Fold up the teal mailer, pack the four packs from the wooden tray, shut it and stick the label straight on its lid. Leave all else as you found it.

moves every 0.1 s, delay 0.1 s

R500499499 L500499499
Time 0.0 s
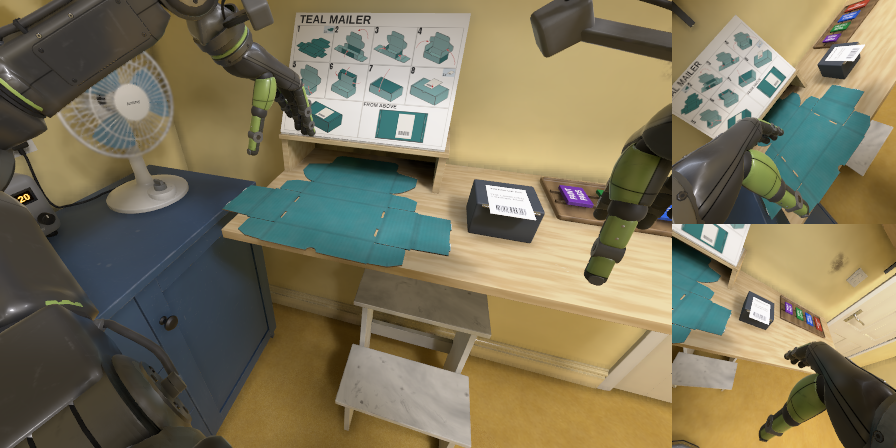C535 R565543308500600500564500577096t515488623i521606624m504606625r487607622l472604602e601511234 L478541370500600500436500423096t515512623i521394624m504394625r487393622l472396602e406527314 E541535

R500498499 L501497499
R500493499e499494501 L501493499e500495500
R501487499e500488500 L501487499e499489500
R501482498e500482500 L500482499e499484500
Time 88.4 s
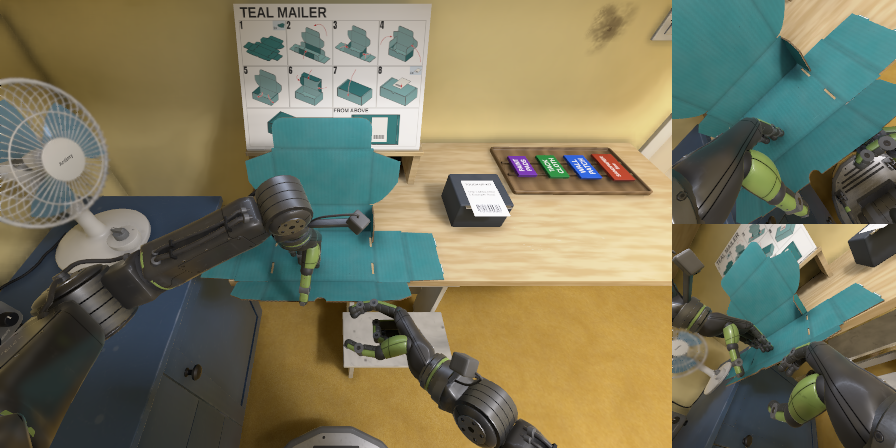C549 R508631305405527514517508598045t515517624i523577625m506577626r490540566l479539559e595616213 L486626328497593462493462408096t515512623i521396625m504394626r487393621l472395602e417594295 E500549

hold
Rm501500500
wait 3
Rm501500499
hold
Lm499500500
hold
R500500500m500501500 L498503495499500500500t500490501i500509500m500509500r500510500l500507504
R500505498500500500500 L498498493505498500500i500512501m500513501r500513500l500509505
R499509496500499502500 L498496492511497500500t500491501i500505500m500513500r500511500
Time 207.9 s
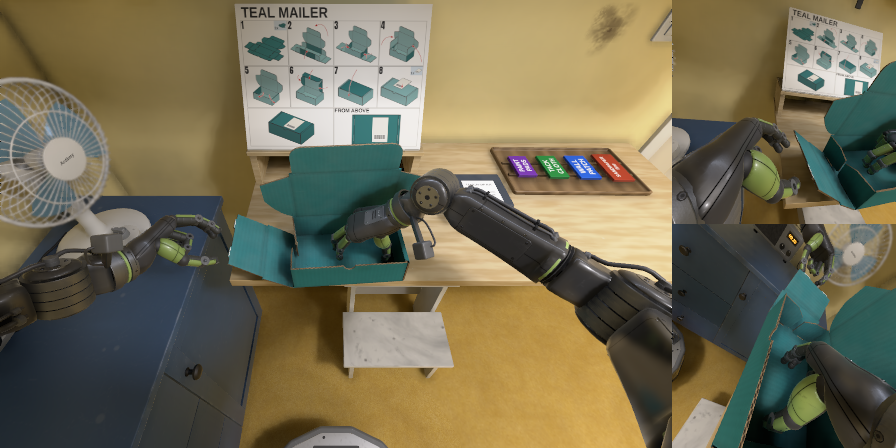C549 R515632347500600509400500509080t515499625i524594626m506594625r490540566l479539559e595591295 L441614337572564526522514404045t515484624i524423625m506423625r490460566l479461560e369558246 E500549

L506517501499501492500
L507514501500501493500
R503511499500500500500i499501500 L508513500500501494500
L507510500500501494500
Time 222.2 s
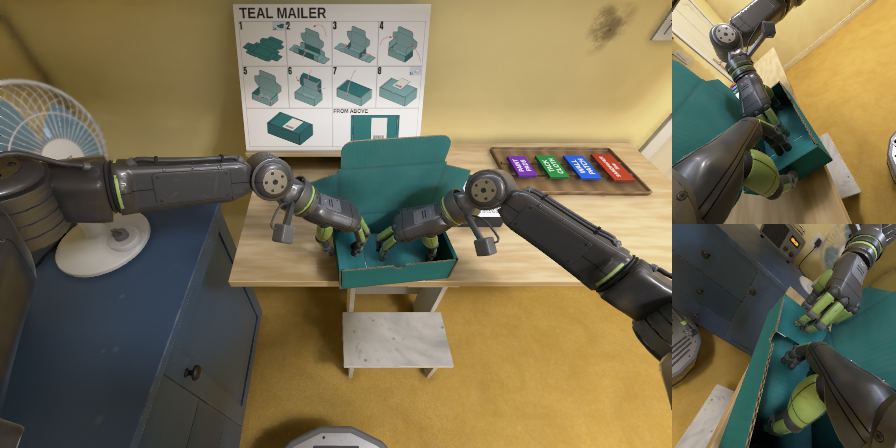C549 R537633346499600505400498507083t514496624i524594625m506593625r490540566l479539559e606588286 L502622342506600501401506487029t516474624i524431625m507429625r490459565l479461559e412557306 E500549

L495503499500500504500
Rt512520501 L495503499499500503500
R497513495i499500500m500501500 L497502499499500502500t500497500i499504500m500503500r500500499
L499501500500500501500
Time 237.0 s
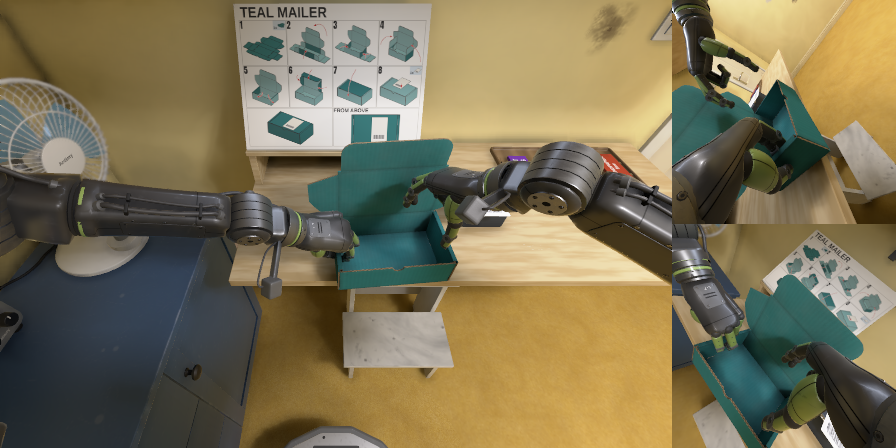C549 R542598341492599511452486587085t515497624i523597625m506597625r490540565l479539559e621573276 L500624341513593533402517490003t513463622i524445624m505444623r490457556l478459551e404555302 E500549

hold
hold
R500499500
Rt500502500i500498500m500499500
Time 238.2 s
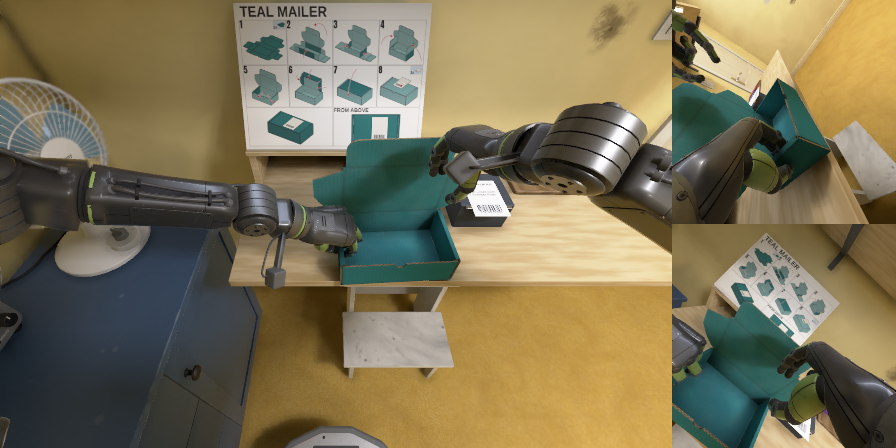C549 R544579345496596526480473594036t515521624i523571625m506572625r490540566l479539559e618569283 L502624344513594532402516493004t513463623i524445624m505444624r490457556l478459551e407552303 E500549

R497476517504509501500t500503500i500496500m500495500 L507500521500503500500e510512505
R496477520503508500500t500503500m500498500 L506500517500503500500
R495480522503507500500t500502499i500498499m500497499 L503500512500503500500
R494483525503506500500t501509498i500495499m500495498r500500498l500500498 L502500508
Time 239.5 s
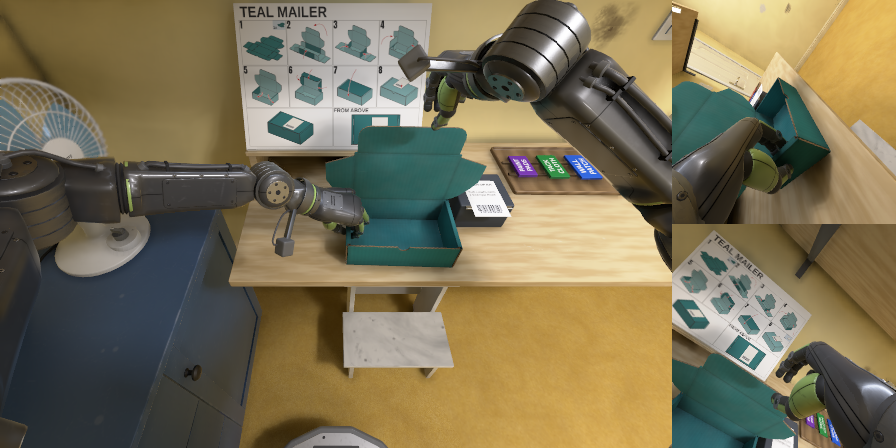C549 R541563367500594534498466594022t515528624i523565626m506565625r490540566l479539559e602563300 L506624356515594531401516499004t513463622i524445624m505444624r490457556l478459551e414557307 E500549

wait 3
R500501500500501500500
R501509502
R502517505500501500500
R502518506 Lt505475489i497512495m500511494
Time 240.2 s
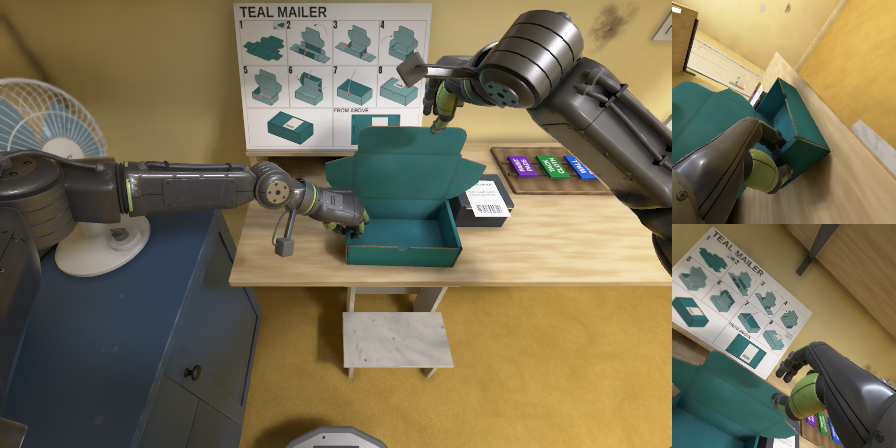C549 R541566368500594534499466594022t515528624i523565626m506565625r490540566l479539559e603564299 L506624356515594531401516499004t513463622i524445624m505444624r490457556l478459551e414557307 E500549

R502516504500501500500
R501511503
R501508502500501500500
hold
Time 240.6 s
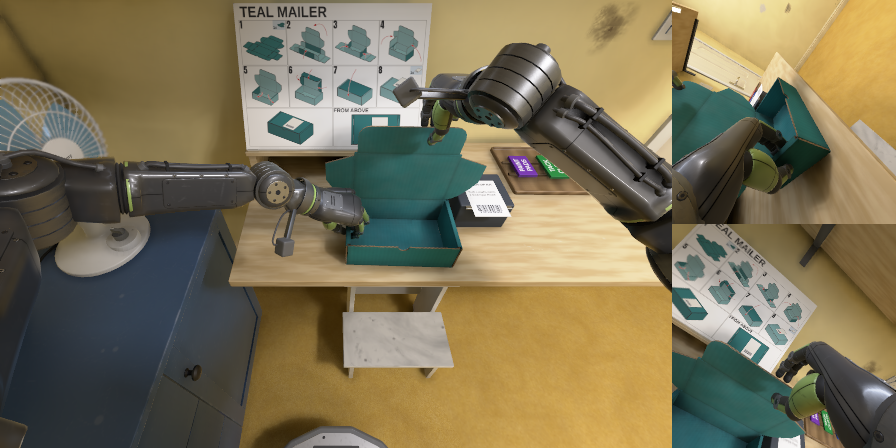C549 R542572370500594534500466594022t515528624i523565626m506565625r490540566l479539559e603568298 L506624356515594531401516499004t513463622i525445624m505444623r490457556l478459551e414557307 E500549

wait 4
R499499499
hold
hold
hold
Rt500505500i500494500m500495500
hold
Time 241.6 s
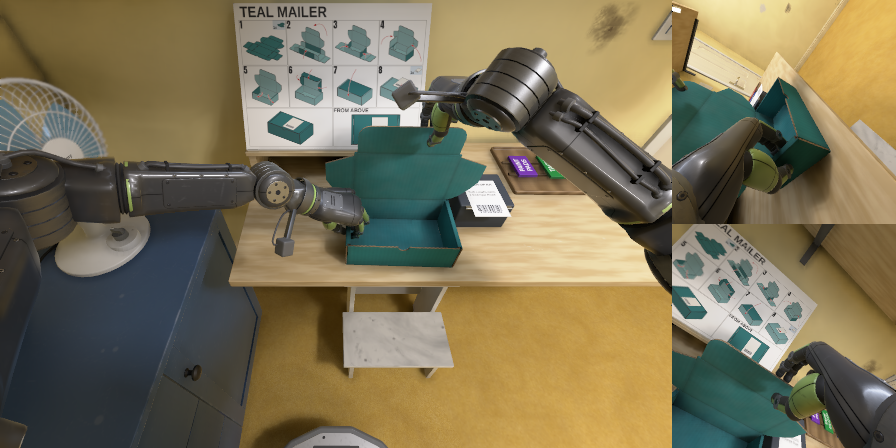C549 R542573370501594534501466594022t515528624i523565626m506565625r490540566l479539559e603568298 L506624356515594531401516499004t513463622i525445624m505443623r490457556l478459551e414557307 E500549

Rt500505500i500494500m500495500
Rt500504500i500494500m500495500
Rt500504500i500494500m500495500
Rt500504500i500493499m500495500
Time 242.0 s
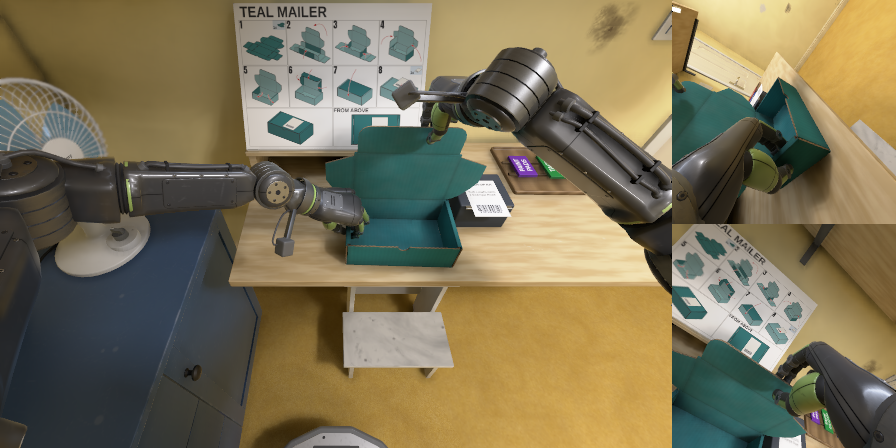C549 R542573370501594534501466594008t515534624i524557626m506558625r490540566l479539559e603568298 L506624356515594531401516499004t513463622i525445624m505443623r490457556l478459551e414557307 E500549

Rt500504500i500494499m500495500
Rt500504500m500495500
Rt500502499i500498499m500499499
Rt501506497i499497498m500499498r500500498l500500499
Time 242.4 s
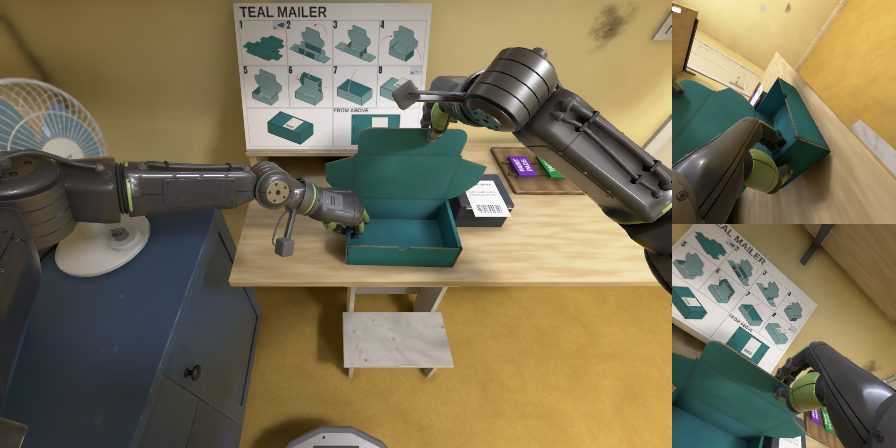C549 R542573370500594534501466594001t515537625i524553626m507553626r490540566l479539559e603568298 L506624356515594531401516499004t513463622i525445624m505443623r490457556l478459551e414557307 E500549

Rt501509497i498496498m499498498r500500497l501500497
Rt501508498
Rr500500497l501501497
R500500502505500500500i499495499r500500497
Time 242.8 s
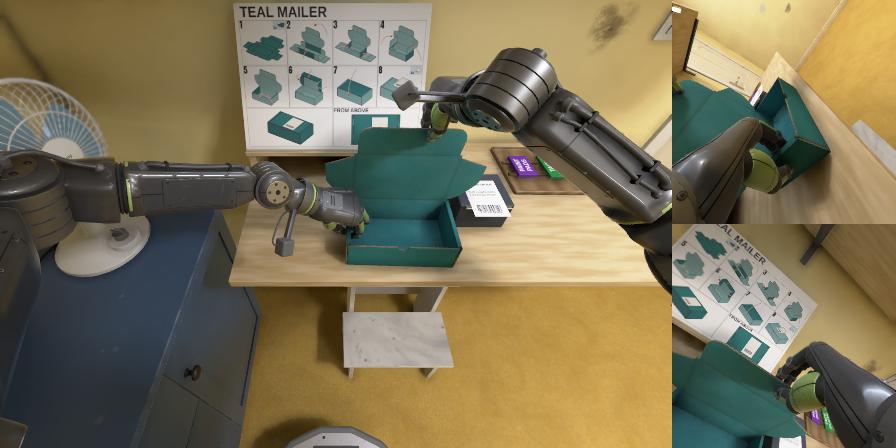C549 R542573370501594534501466594000t515538624i523553625m506553625r490540563l479539557e603568298 L506624356515594531401516499004t513463622i525445624m505443623r490457556l478459551e414557307 E500549

R500503506513500500500l500500498
R500506507518500500500i499495498r500500497l500500498
R500510506519500500500e508517487
R500513503518500499500i499494497r500501497l500501498
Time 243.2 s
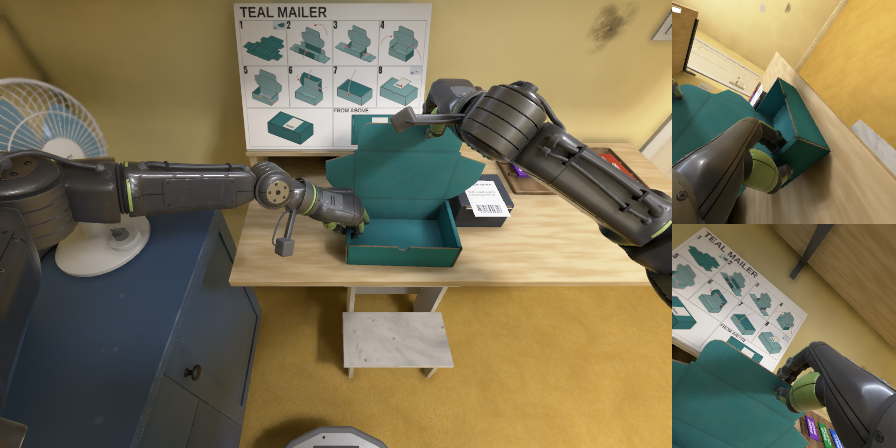C549 R542573374500585552501448585000t515539624i524554626m506554625r490540560l479540554e605572295 L505624356515594531401516499004t513463622i525445624m505443623r490457556l478459551e414557307 E500549

R499515499517500499500
R499518496517500500500t500503499m500494498l500501498
R499521496517500499500r500501499
R499523497517500499500t500502499i498490497m500494497l500501499
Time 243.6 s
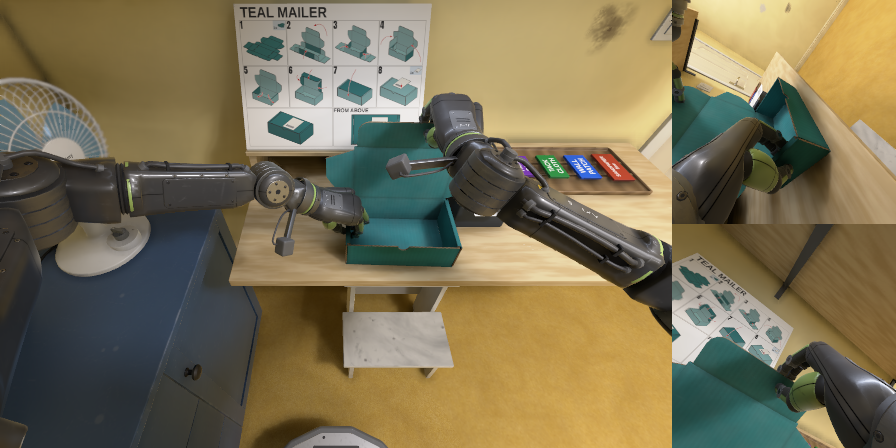C549 R542575374500567574501426567000t515543622i525559627m506557626r490541557l478541552e608580290 L505624356515594532401516499004t513463622i525445624m505443623r490457556l478459551e414557307 E500549

R499526499517500499500e500524483
R499529500516500499500r499501499
R500525502517500499500
R500523502517500499500t501503499i498493498r499501499
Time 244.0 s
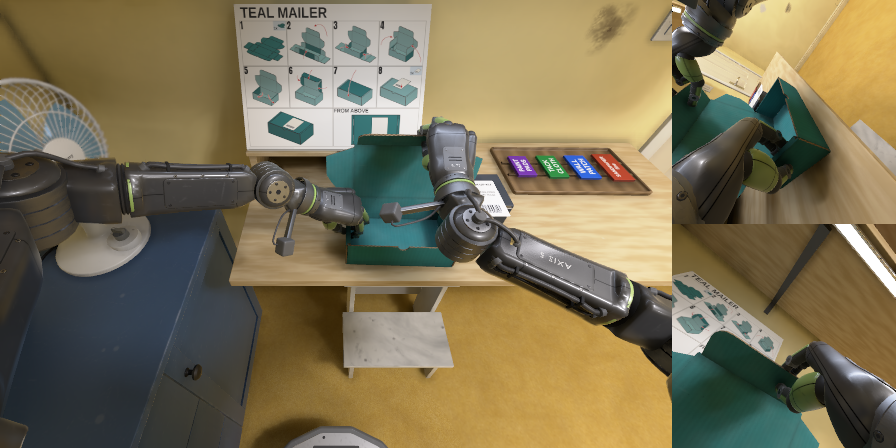C549 R542581374501544590501410544000t515543622i525556626m506557626r490542556l478542551e608590283 L506624356515594531401516499004t513463622i525445624m505443623r490457556l478459551e414557307 E500549

R500524502516500499500
R499522501511500499500
R499515501505500500500t500502500
hold
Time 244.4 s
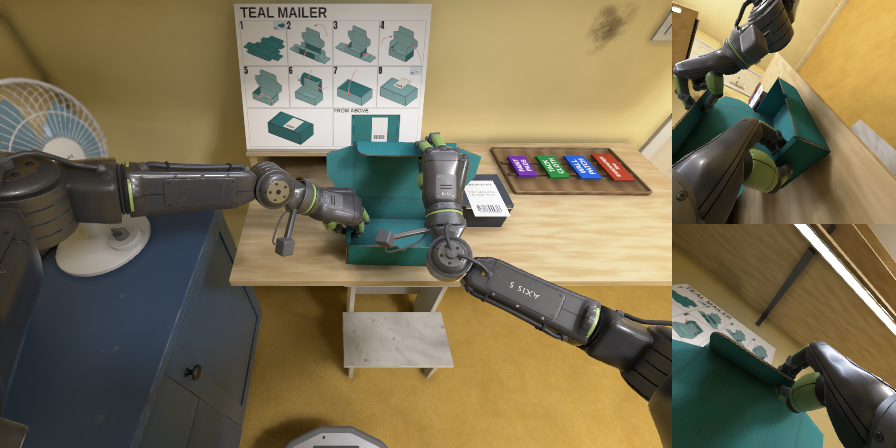C549 R542587375501524597500403524000t515543622i525557627m506558626r489543556l478542551e605598279 L506624356515594531401516499004t513463622i525445624m505443623r490457556l478459551e414557307 E500549

Rt501504499
Rt501505498
hold
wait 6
R500497498491500500500t500502499i499497499m500497499e506492502 Lt503487496i498506498m500506498
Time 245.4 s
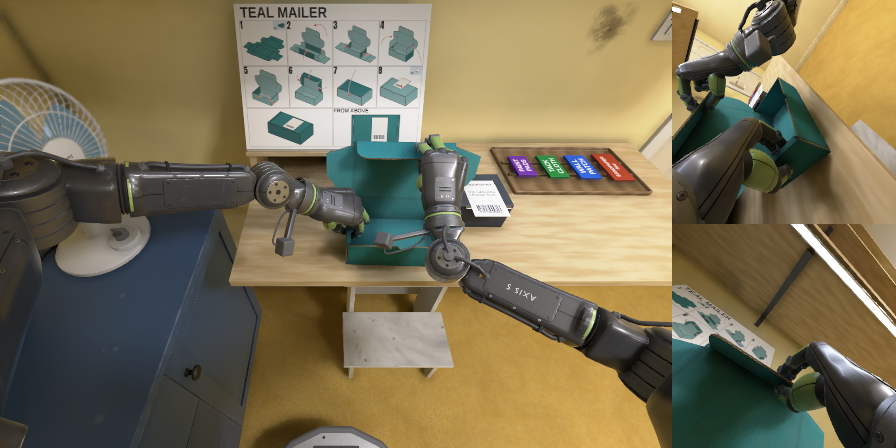C549 R542587375501523597501403523000t515542623i525557627m506557626r489543556l478542551e604599278 L506624356515594531401516499004t513463622i525445624m505443623r490457556l478459551e414557307 E500549

R500490495484500500500t500499500i500499500m500499500 Lt499500500i500501500m500501500
R500485494482500500500t500498500i500502500m500502500 Lt500502500i500498500m500498500
R500484496481500500500t500496500i500504500m500505500 Lt500504500i501496500m500496500
R499484497482500500500t500489501i501512499m500510499r500499502l500499501 Lt501510500i500489500m500489500r500501502l500501501
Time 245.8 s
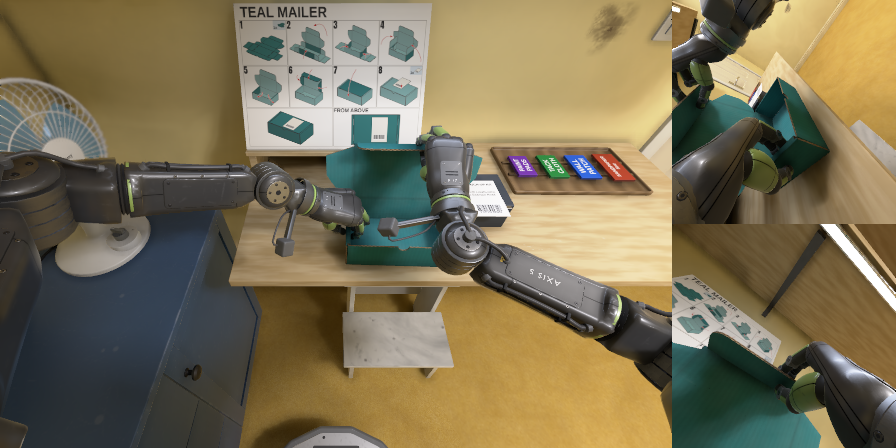C549 R542583373501544590501410544003t515541623i525558627m507558626r489543556l478542551e607594280 L505625356515594531401516499008t512465623i525443625m505442624r490457556l478459551e414557307 E500549

R498484497483500500500t500476501i499518499m500517499r501497503l500500503 Lt502511501i500486500m500488501r500502505l501503503
R499484498482500501500t500470502i499521500m500521500r500498506l500499503e502476516 L499497498t502507501i499490500m501493501r500501504l500502505
R499484498482499501500t500477501i499519499m500520500r500499504l501498506 L499495498i499496500m501498501r500503504
R500482495482499500500m500512500r500500503 L500495499i499500501r500502504l500500502
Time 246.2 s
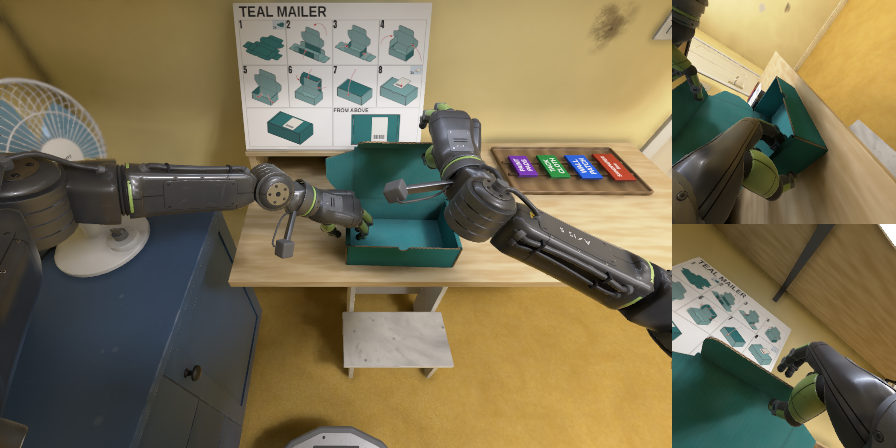C549 R542578371501566575501425566050t515514625i524579626m507579626r490540561l478541554e608585285 L505625355515594531401516499030t514475624i524430625m506431625r490458560l478461555e414557306 E500549

R502480491482499500500r500500502l500500503 L500496499l501500502
R505481486482498500500r500500502l500500502 L500496499
R508484481482498499500t500499500r500500502 L497494498500499500500r500500502l500500502
R513487476483496499500r500500502 L487481495498495499500l500500502
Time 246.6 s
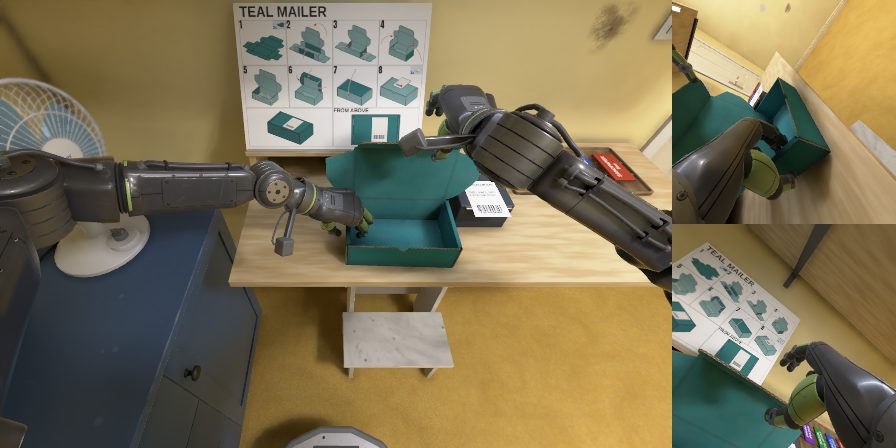C549 R544571366500584554499446584066t515507625i524588625m507587625r490540564l478540559e609575290 L505623355515594531401516499030t514475624i524431626m506431625r490460564l479461557e414556306 E500549

R517491472483495499500r500500502 L474469491496490499500r500500502
R522496466483494499500 L465470487494487499500l500500501e471466483
R526501463485493499500e526486472 L460479486492485498500e470471480
R529506462487492499500 L458485486492484498500e469479476
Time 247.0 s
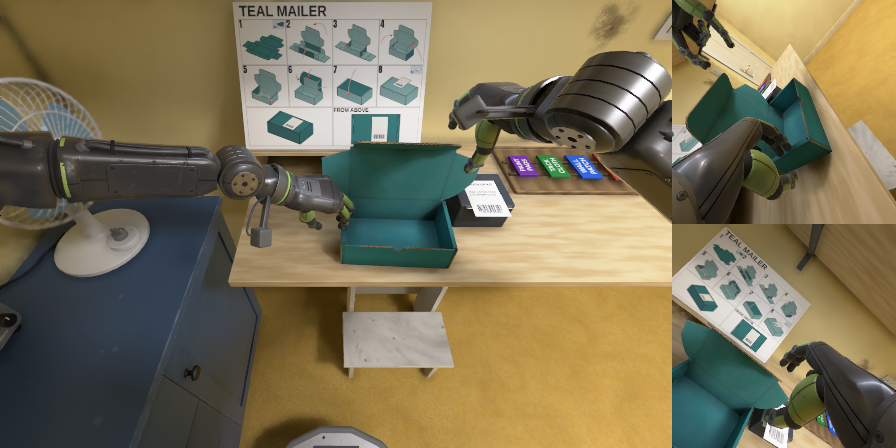C549 R553569352499595531491469595066t515506625i524588625m507587625r490540566l478539559e616566286 L493612351512596526403517482030t514475624i524431626m506431625r490460566l478461559e405545301 E500549

R530508462489491498500 L459487486492484498500e471484475
R531511462491490498500 L459490486491484498500
R532512462493490498500 L459491486492484498500
R532513462495490498500 L458492486492484499500
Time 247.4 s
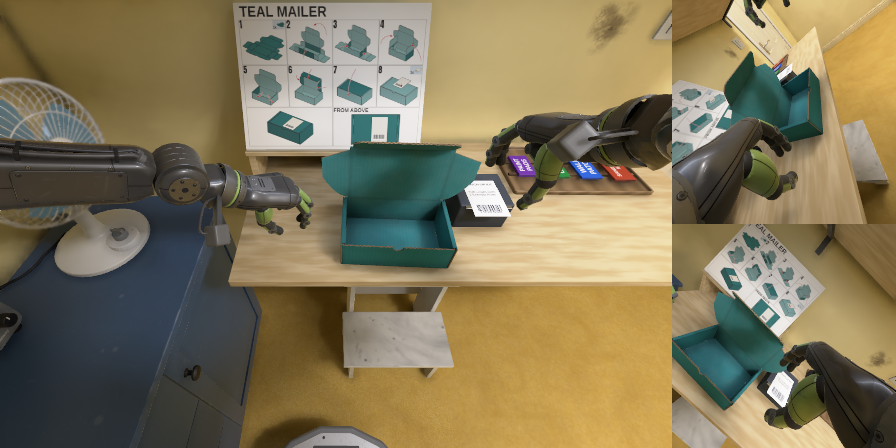C549 R567573336498599516477484596066t515506625i524588625m507587625r490540566l478539559e629561266 L475608345511598517412517456030t514475624i524431626m506431625r490460566l478461559e391537290 E500549

R532513463496489498500 L458493486492484499500e472507467
R533513464496489498500 L458493486492484498500
R533513464496489498500e494459435 L457494487492484498500
R533513464497489498500e488469443 L458495487492484499500
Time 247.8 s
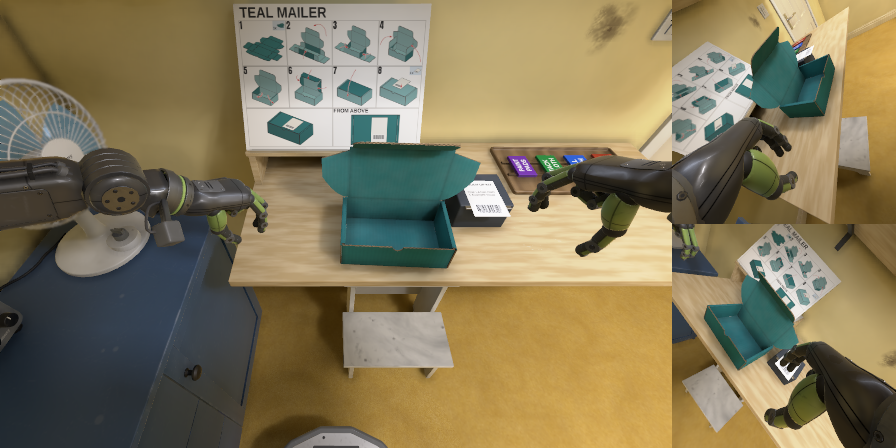C549 R582580320500600510461491591066t515506625i524588625m507587625r490540566l478539559e635545235 L456605338511599508426514434030t514475624i524431626m506431625r490460566l478461559e378540274 E500549

R534512465498489498500e486480449 L458495487492484499500
R535513465499489497500 L458495487492485498500
R534515464499488497500 L458496487492485498500
R534515464498488497500 L458496487492484499500
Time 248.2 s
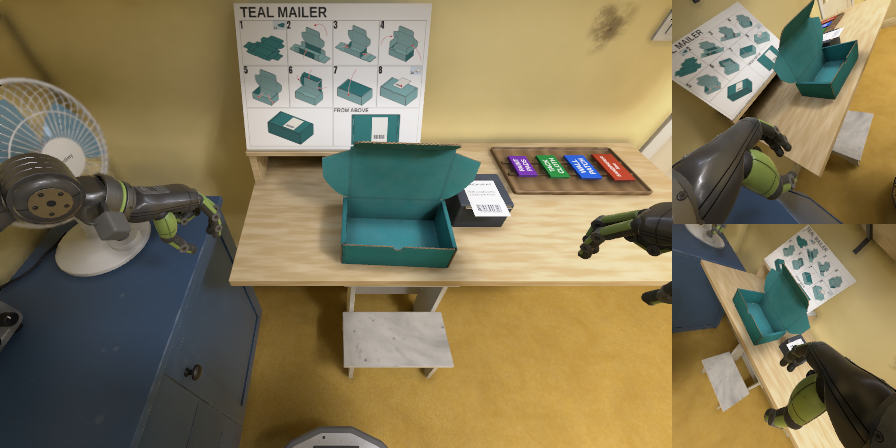C549 R597586304502600508446494584066t515506625i524588625m507587625r490540566l478539559e630535212 L438603332514599499444507417030t514475624i524431626m506431625r490460566l478461559e371544258 E500549

R534514465498488497500 L461496488492485499500
R534514466499488497500 L477497493495491499500
R535515466499487497500 L493499498
R535515466499487498500 L500500501
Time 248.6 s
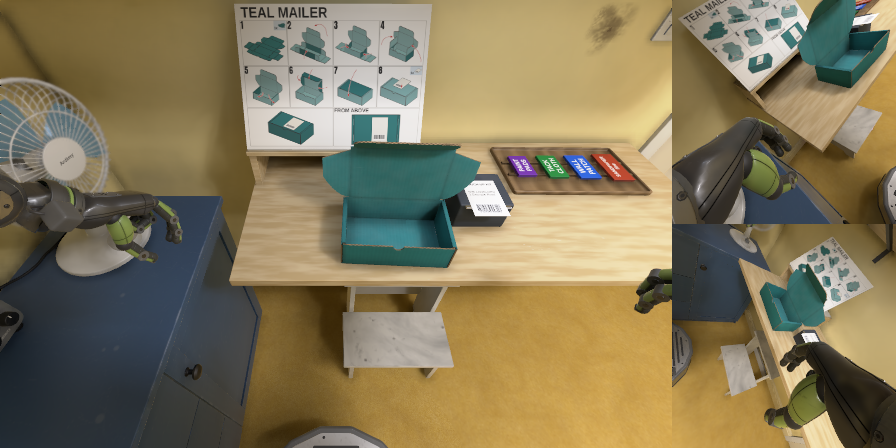C549 R612593289504600507431497573066t515506625i524588625m507587625r490540566l478539559e624537199 L425602328517598493460501408030t514475624i524431626m506431625r490460566l478461559e368549245 E500549

R533514469499488498500
R520509481499493498500
hold
R500499500499499499500
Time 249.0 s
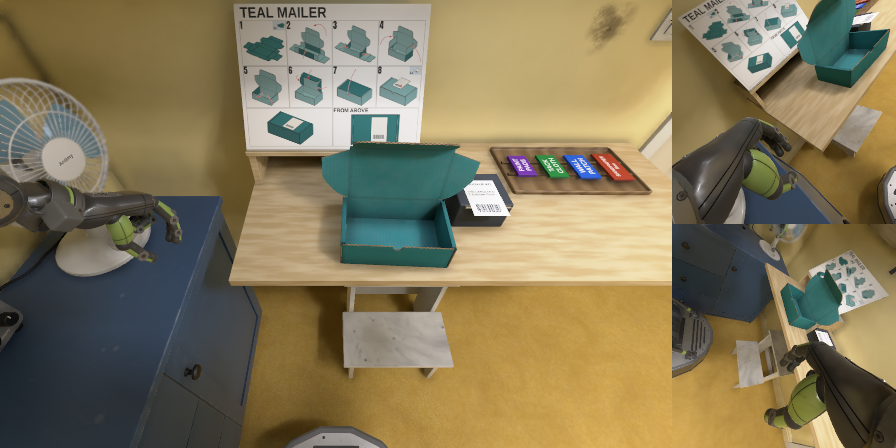C549 R623598278505600508422499563066t515506625i524588625m507587625r490540566l478539559e621540193 L425602328516598493460500408030t514475624i524431626m506431625r490460566l478461559e367549245 E500549

R499499501
hold
hold
hold
R500500501
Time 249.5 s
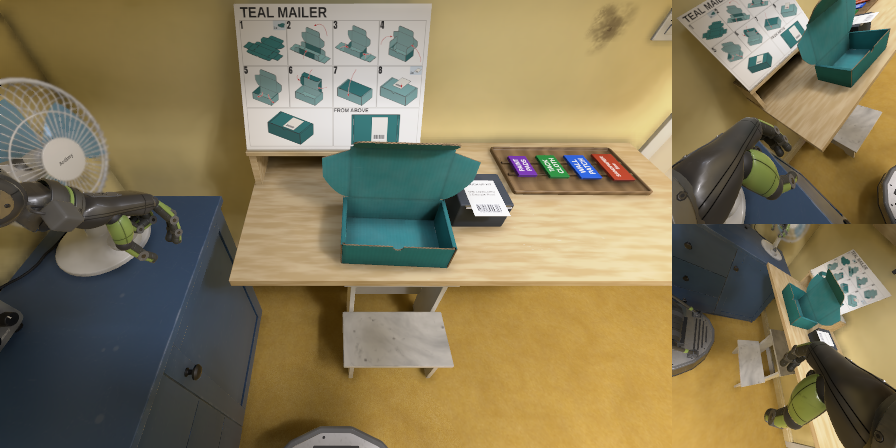C549 R623598278505600507422500562066t515506625i524588625m507587625r490540566l478539559e621540193 L425602328516598493460500408030t514475624i524431626m506431625r490460566l478461559e368549245 E500549

L499500501
hold
R500499501
L499499500
hold
E491499
E467496
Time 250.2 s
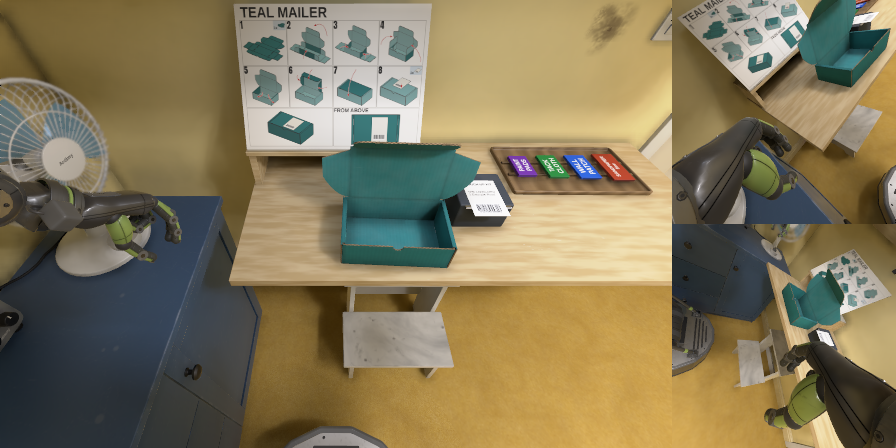C549 R623598279505600507422500562066t515506625i524588625m507587625r490540566l478539559e621540193 L425602328516598493460500408030t514475624i524431626m506431625r490460566l478461559e368549245 E500549

E437493
E415491
E413490
E433492
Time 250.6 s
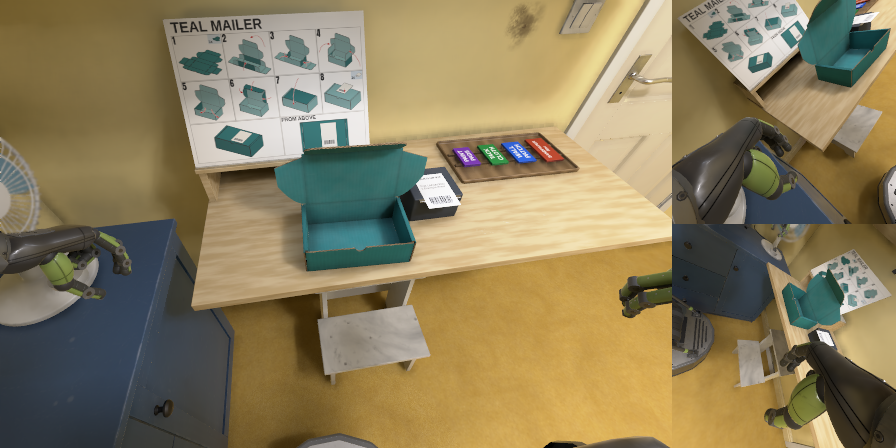C548 R614598298504600508413500548066t515506625i524588625m507587625r490540566l478539559e626540213 L410602314517598496475500403030t514475624i524431626m506431625r490460566l478461559e367549222 E491548

hold
hold
hold
hold
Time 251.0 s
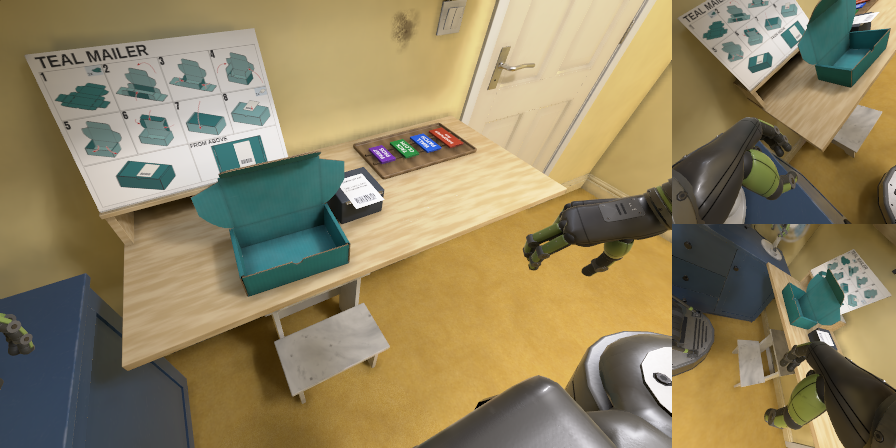C546 R591599326502600508403500522066t515506625i524588625m507587625r490540566l478539559e626541248 L391603285518598501503500400030t514475624i524431626m506431625r490460566l478461559e375550185 E475546

hold
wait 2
B500498501
B500494504
B499487509
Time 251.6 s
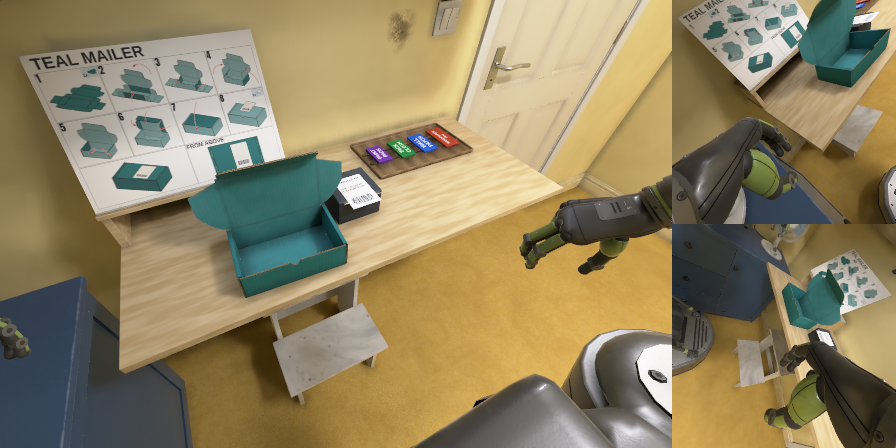C546 R591599326502600509402500522066t515506625i524588625m507587625r490540566l478539559e626541249 L390603284518598501504500400030t514475624i524431626m506431625r490460566l478461559e375550185 E474546

B499480514
B498473518
B498467522
B498461526
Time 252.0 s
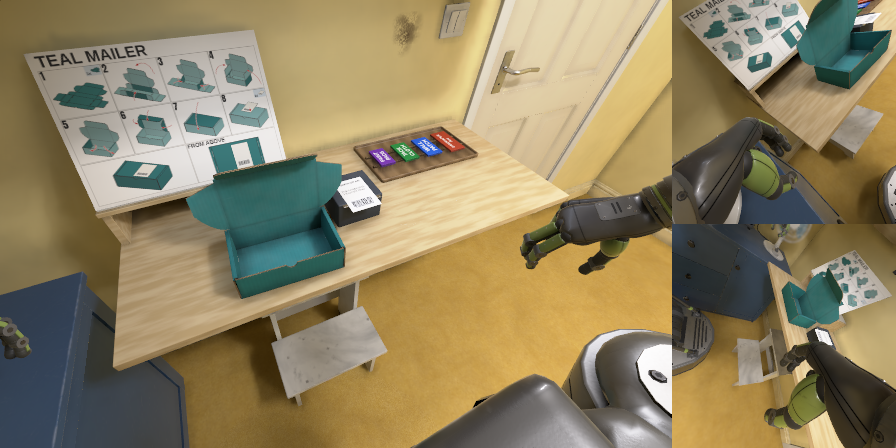C546 R591598327502600509402500522066t515506625i524588625m507587625r490540566l478539559e627541249 L391603284518598501504500400030t514475624i524431626m506431625r490460566l478461559e376550185 E474546

B498456529
B498451532
B499447535
B499443538
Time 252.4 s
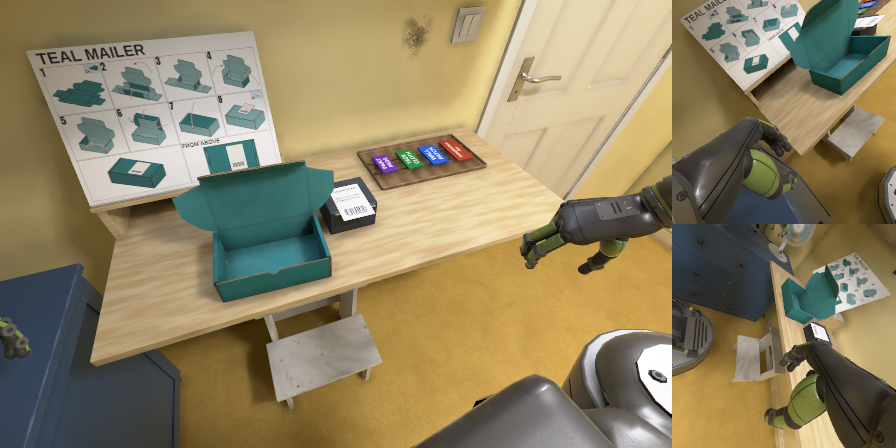C546 R591599327502600509402500522066t515506625i524588625m507587625r490540566l478539559e629541252 L390603284518598501504500400030t514475624i524431626m506431625r490460566l478461559e378550184 E474546

B498441540
B498439542
B498437542
L500500501 B498436542
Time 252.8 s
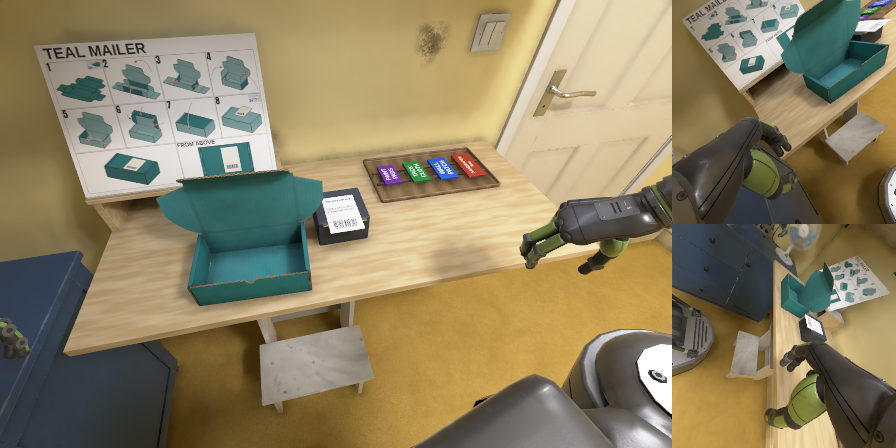C546 R590599326502600509402500522066t515506625i524588625m507587625r490540566l478539559e626541249 L390603284518598501504500400030t514475624i524431626m506431625r490460566l478461559e375550185 E474546

B498436543
B498438542
B498439541
B498441540
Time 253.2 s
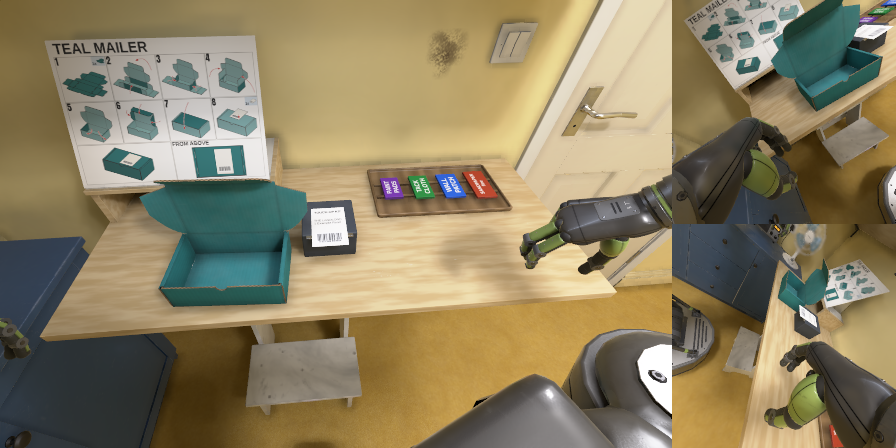C546 R590599326502600508402500522066t515506625i524588625m507587625r490540566l478539559e625541249 L390603284518598501504500400030t514475624i524431626m506431625r490460566l478461559e374550185 E474546

B498444538
B498448534
B498453531
B499458529
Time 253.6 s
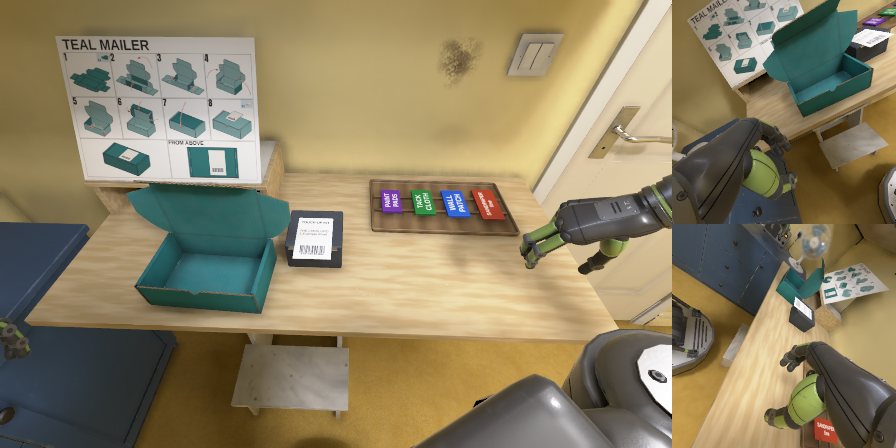C546 R590599326502600508402500522066t515506625i524588625m507587625r490540566l478539559e625541249 L390603284518598501504500400030t514475624i524431626m506431625r490460566l478461559e374550184 E474546

B499463526
B498468521
B498475516
B499482512
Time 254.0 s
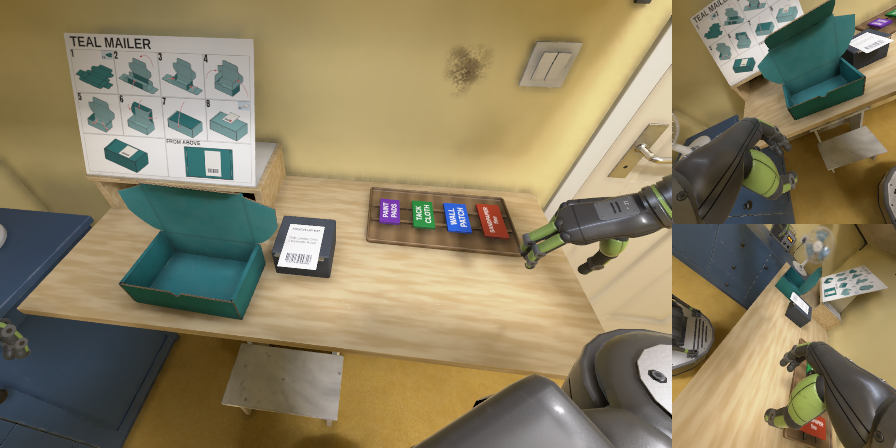C546 R590599326502600508402500522066t515506625i524588625m507587625r490540566l478539559e625541248 L390603284518598501504500400030t514475624i524431626m506431625r490460566l478461559e374550184 E474546

B500488508
hold
hold
hold
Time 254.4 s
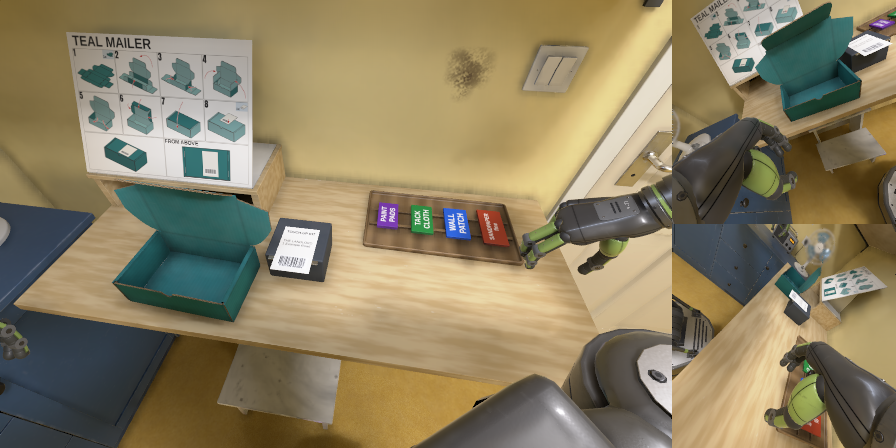C546 R590599326502600508402500522066t515506625i524588625m507587625r490540566l478539559e625541248 L390603284517598501504500400030t514475624i524431626m506431625r490460566l478461559e374550184 E474546

hold
hold
hold
hold
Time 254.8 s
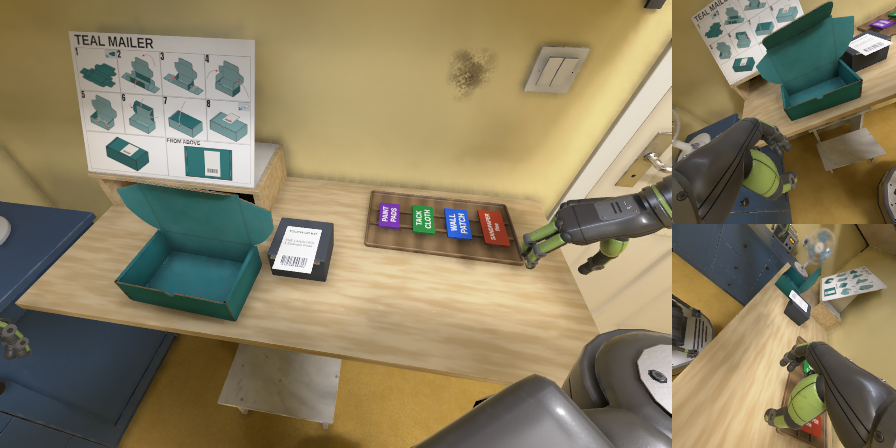C546 R591599326502600508402500522066t515506625i524588625m507587625r490540566l478539559e626541249 L390603284518598501504500400030t514475624i524431626m506431625r490460566l478461559e375550185 E474546

hold
hold
R485503516t500501500i499497501m500499500l501500500
R472507532501499500500t500510499i499493500m500494499r500501499l501500499
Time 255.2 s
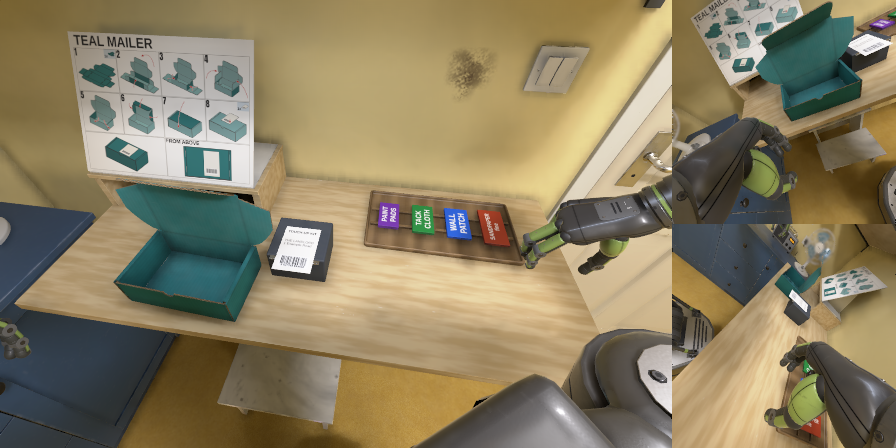C546 R590599327502600509402500522066t515506625i524588625m507587625r490540566l478539559e626541249 L390603284518598501504500400030t514475624i524431626m506431625r490460566l478461559e375550185 E474546

R467510538t500503500i500497500m500498500r500501500l501500500
R467509538501499500500t501513499i500492499m500493499r500500498l500500499
R466509537501499500500t500497500i500502500m500501500r500500501l500500501
R467509536501499500500
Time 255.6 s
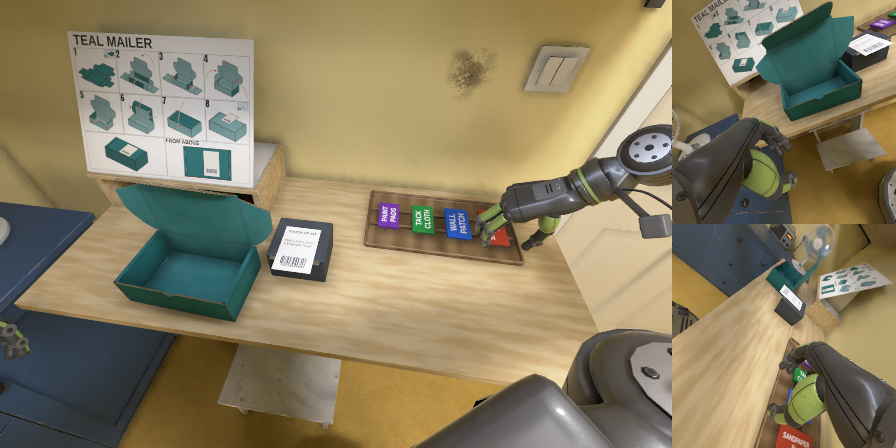C546 R575603343502600509402500520050t516516624i524580625m507582625r490540565l479539559e626543267 L390603284518598501504500400030t514475624i524431626m506431625r490460566l478461559e375550184 E474546

R467509536502499500500
R467509536502499500500
R468510536
R468511536502499499500
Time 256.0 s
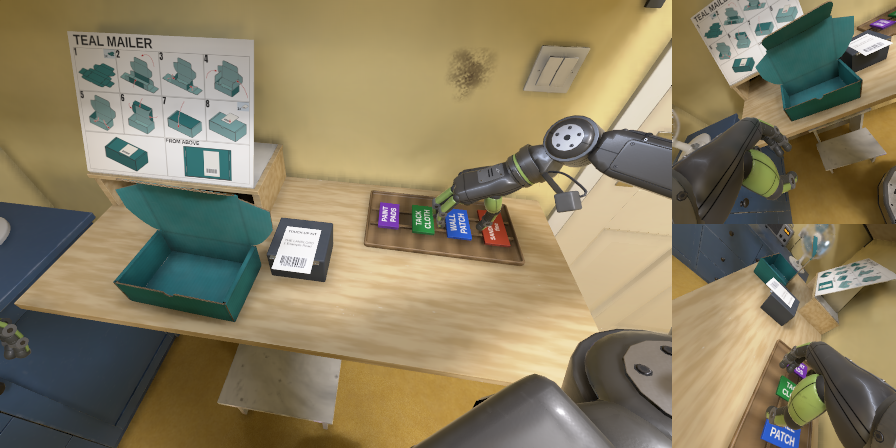C546 R561608360502599510402500519060t515510624i523584625m507584625r490540566l479539560e622549288 L390603284518598501504500400030t514475624i524431626m506431625r490460566l478461559e375550184 E474546

R468511536
R468511535502499500500
R468512535
R469514534502499500500
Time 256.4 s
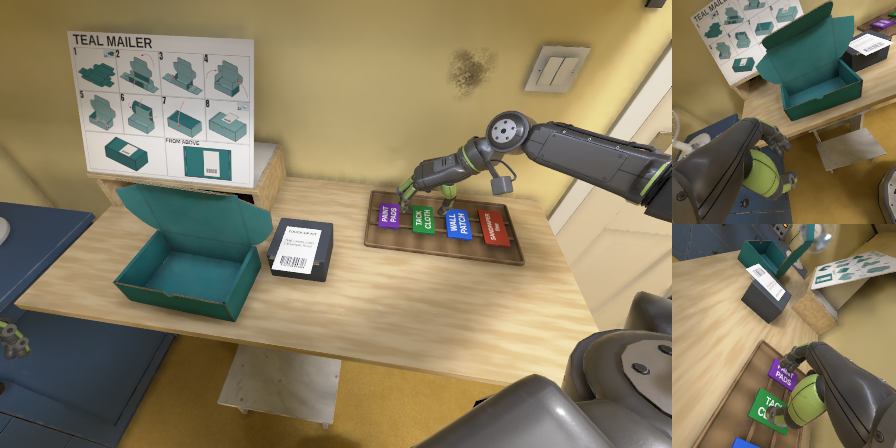C546 R546613376502599512401500517060t515509624i523584625m507584625r490540566l479539560e612556306 L390603284518598501504500400030t514475624i524431626m506431625r490460566l478461559e375550184 E474546

R471518532e469513532
R476521528
R486513516
R496504504501499499500
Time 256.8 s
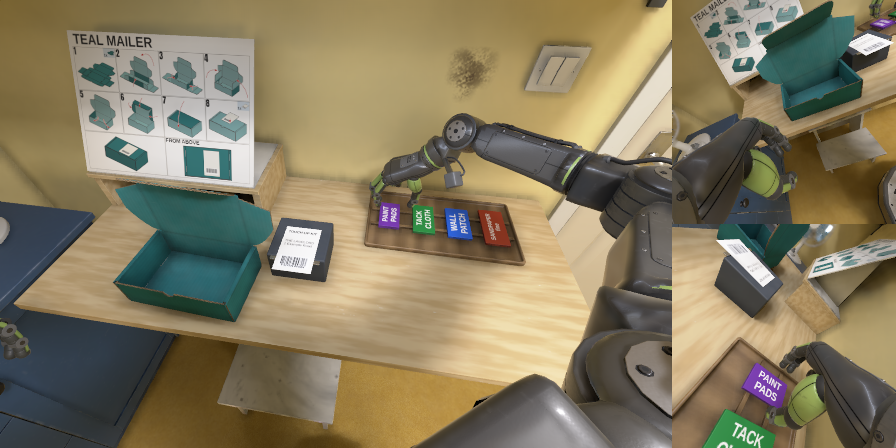C546 R534621389502599513401500516060t515509624i523584625m507584625r490540566l479539560e599562319 L391603284518598501504500400030t514475624i524431626m506431625r490460566l478461559e375550184 E474546

hold
R502498498501500500500
hold
R500501499
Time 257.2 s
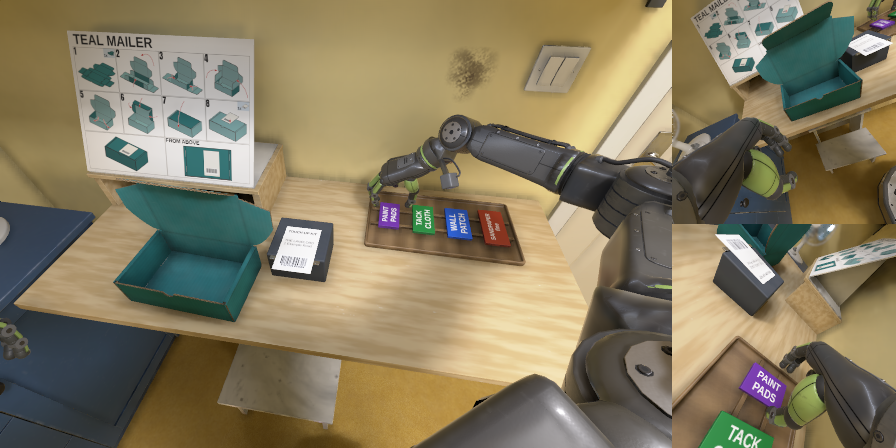C546 R534622389502599514401500516060t515509624i523584625m507584625r490540566l479539560e597563321 L391603284518598501504500400030t514475624i524431626m506431625r490460566l478461559e375550184 E474546

R498510499
R498520498
R498521498
R499518499
